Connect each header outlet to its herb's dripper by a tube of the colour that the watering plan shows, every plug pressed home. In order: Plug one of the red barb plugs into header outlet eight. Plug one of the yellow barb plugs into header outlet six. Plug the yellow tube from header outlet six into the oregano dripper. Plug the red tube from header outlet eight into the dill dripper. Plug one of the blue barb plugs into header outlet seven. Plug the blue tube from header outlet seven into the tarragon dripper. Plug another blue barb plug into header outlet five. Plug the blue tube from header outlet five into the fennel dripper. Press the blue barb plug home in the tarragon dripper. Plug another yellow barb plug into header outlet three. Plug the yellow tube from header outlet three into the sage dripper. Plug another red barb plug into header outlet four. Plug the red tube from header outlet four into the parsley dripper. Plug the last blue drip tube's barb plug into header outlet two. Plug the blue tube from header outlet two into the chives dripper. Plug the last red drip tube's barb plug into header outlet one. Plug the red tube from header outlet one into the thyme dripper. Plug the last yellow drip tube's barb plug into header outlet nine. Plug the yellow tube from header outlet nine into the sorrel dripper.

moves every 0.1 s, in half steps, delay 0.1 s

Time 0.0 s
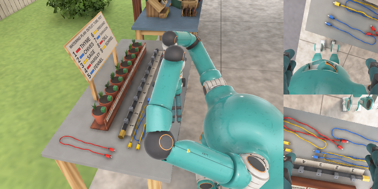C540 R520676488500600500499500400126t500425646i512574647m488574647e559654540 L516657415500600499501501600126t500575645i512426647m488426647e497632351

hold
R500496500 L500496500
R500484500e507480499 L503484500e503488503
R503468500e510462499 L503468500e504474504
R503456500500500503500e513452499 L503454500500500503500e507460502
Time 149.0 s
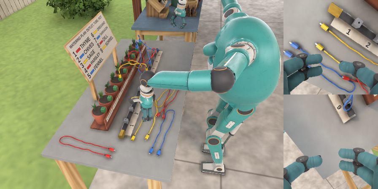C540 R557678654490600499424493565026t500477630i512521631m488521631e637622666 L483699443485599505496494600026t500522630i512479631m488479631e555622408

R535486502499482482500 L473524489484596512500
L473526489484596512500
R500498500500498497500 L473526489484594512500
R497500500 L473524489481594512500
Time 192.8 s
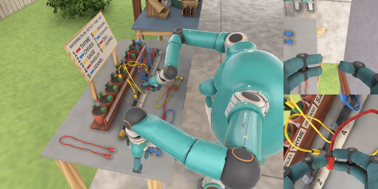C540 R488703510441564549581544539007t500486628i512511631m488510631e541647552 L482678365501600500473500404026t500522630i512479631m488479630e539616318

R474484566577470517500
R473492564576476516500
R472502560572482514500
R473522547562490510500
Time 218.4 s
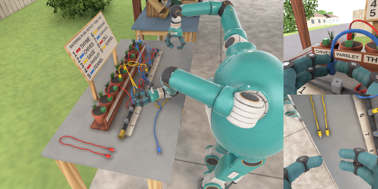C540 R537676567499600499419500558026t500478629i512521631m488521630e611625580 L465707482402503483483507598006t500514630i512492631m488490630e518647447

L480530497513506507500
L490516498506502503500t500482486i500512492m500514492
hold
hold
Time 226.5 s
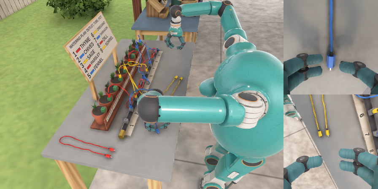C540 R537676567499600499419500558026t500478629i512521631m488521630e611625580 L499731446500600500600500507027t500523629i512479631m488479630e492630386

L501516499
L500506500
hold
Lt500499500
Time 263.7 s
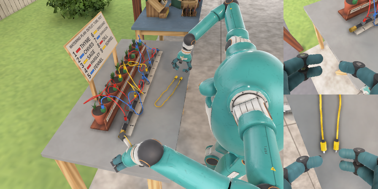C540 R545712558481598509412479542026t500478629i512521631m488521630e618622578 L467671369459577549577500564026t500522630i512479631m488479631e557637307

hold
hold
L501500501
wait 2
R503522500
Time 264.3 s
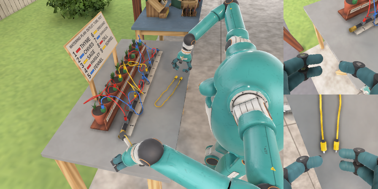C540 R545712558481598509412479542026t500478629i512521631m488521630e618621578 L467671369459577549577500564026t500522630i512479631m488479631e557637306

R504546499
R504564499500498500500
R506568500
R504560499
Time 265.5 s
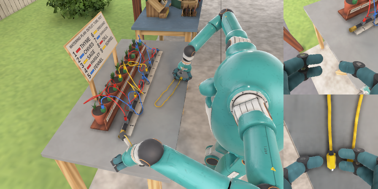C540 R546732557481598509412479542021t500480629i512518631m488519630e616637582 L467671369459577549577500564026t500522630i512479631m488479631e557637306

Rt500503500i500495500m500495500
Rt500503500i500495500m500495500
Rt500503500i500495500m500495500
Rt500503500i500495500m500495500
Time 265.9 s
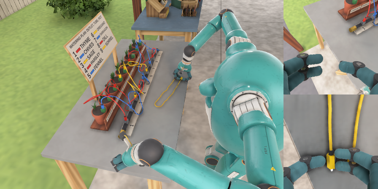C540 R546732557482598509411480542012t500484629i512513631m488513630e615638582 L467671369459577549577500564026t500522630i512479631m488479631e557637306

Rt500504500i500495500m500495500
Rt500502499i500498499m500498499
Rt500509494i500493495m500493495
Rt500515489i500488491m500488492
Rt500516488i500486490m500487491
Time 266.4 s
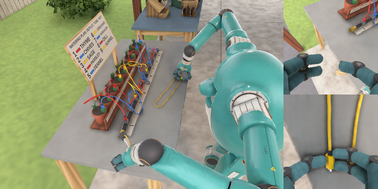C540 R546732557481598509412479542008t500486628i512511631m488511630e615638582 L467671369459577549577500564026t500522630i512479631m488479631e557637306

Rt500516490i500484490m500485491
hold
hold
R499480501500498503500
R496456507501496507500
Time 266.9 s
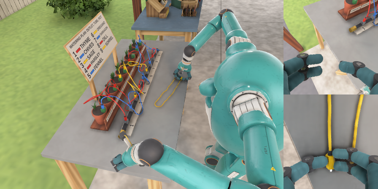C540 R546731557481598509411479542007t500486628i512511631m488511630e616636581 L467671369459577549577500564026t500522630i512479631m488479631e557637306

R491432517504488516500
R487420527508478523500
R479422542519464532500
R472434555532450533500 L500500500
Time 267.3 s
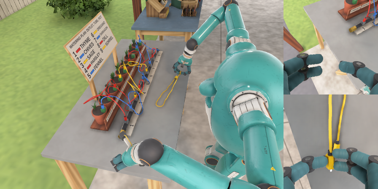C540 R543716562466594511411465529007t500486628i512511631m488511630e620614575 L467671369459577549577500564026t500522630i512479631m488479631e557637306

R467450561545440527500
R467466561556436518500
R469478557566434509500
R470482553574434502500
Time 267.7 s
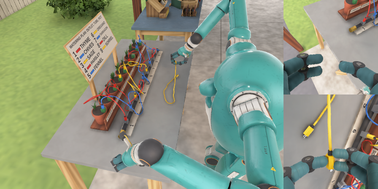C540 R536706575443580521418449472007t500487628i512511631m488511631e622607571 L467671369459577549577500564026t500522630i512479631m488479631e557637306

R475486546578438495500
R476488539581442489500
R477488536582444482500t500516491i500483488m500484490
R479490533584448478500
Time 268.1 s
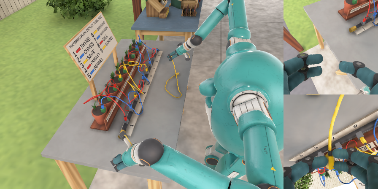C540 R530703586434566536443488418007t500487628i512511631m488511631e620611574 L467671369459577549577500564026t500522630i512479631m488479631e557637306

R481490532585452474500
R481492529586454468500
R482492528586458465500
R484492526586460462500
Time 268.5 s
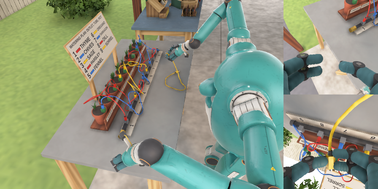C540 R526700593431553550480552417007t500487628i512511631m488511631e619620577 L467671369459577549577500564026t500522630i512479631m488479631e557637306

R484492526587464458500
R484494526590468455500
R485494525589472451500e488554514
R485494525587474450500
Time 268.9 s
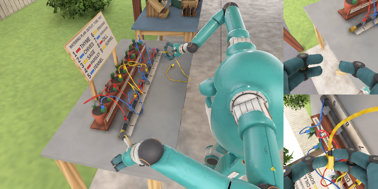C540 R522698599431537562521592467007t500487628i512511631m488511631e619632580 L467671369459577549577500564026t500522630i512479631m488479631e557637306

R484492524586478448500
R484492524586482445500
R487496524586488443500
R487496524586492440500
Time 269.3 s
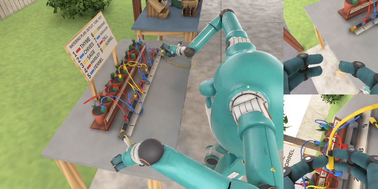C540 R519696604433521571557576531007t500487628i512511631m488511631e616642582 L467671369459577549577500564026t500522630i512479631m488479631e557637306

R485494522583494440500t500515492
R485494522578498442500
R490496518562500455500
R494498511542502468500
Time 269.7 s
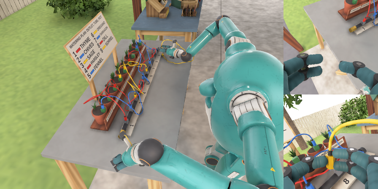C540 R516695609437504577577517562007t500486629i512511631m488511631e611649582 L467671369459577549577500564026t500522630i512479631m488479631e557637306

R497498506520502484500
R499500501
hold
hold
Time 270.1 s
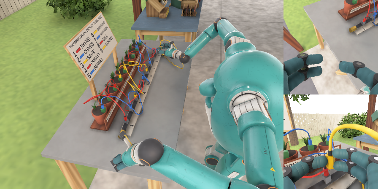C540 R515694611438500578578500562007t500486629i512511631m488511631e610651582 L467671369459577549577500564026t500522630i512479631m488479631e557637306

hold
hold
hold
hold
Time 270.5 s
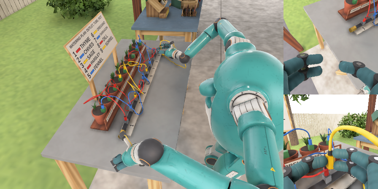C540 R515694611438500578578500562007t500486629i512511631m488511631e610651582 L467671369459577549577500564026t500522630i512479631m488479631e557637306

B500499500
B500494500
Rt500515492i500482487m500484489 B500487500
B499480500
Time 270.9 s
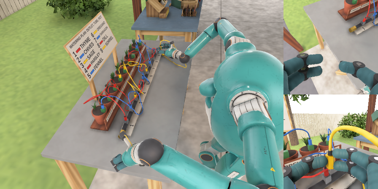C540 R516694612438500578578500562007t500486629i512511631m488511631e611651585 L467671370459577550577500564026t500522630i512479631m488479631e557637309

B499474499
B499470499
B499468500
B500468500
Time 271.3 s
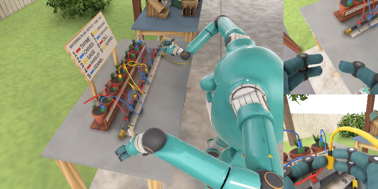C540 R520694623438500578578500562007t500486629i512511631m488511631e615651597 L471671382459577549577500564026t500522630i512479631m488479631e561637321

B500469499
B499473499
B499478500
B500484500
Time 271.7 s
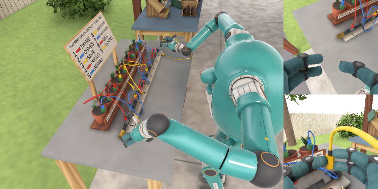C540 R524695636438501578578501562007t500486629i512511631m488511631e619651608 L474671395459577549577500564026t500522630i512479631m488479631e564637333

B500491500
hold
hold
hold
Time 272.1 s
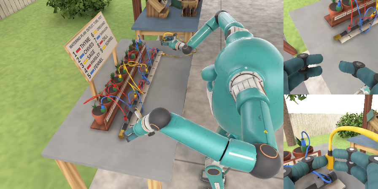C540 R525695639438500578578501562007t500486629i512511631m488511631e619650611 L475671398459577549577500564026t500522630i512479631m488479631e565637335

hold
hold
hold
hold
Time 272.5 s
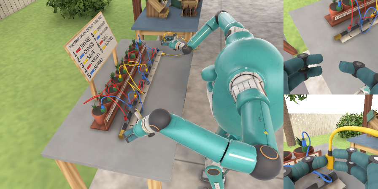C540 R525694639438500578578500562007t500486629i512511631m488511631e619651611 L475671398459577549577500564026t500522630i512479631m488479631e565637335

hold
Rt500514493i500482486m500484488
hold
hold
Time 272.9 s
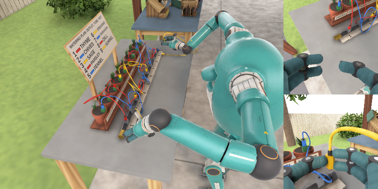C540 R525694639438500578578500562007t500486629i512511631m488511631e619651611 L475671397459577549577500564026t500522630i512479631m488479631e565637335

hold
hold
R482518487 Le503478500
R462540475
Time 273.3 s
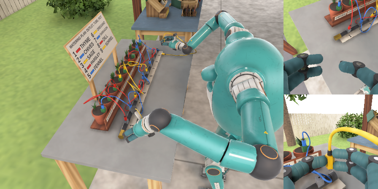C540 R524695639438500579579500562007t500486629i512510631m488511630e619653610 L475671397459577549577500564026t500522630i512479631m488479631e565636335

R455554476
R462574484500500497500
R467550501
R476534515
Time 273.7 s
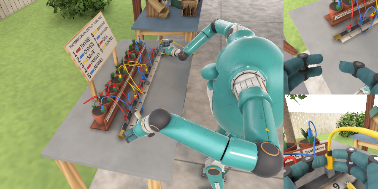C540 R515707634438500579579500562007t500486629i512510631m488510630e611667607 L475671397459577549577500564026t500522630i512479631m488479631e565635335

R478520524t500518488i500484490m500485491
R478510526
R478502529
R480500528
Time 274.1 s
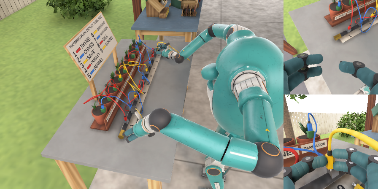C540 R510711640438500578578500562007t500487629i512511631m488511631e608670606 L475671397459577549577500564026t500522630i512479631m488479631e565635335

R484500521
R488500514
R494498508
hold
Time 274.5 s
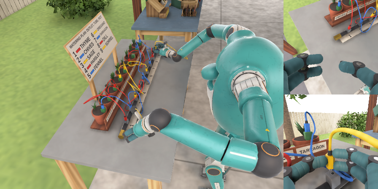C540 R507711644438500578578500562007t500487629i512511631m488511631e606670606 L475671397459577549577500564026t500522630i512479631m488479631e565635335

R499500501
hold
hold
R500504500
R501510501
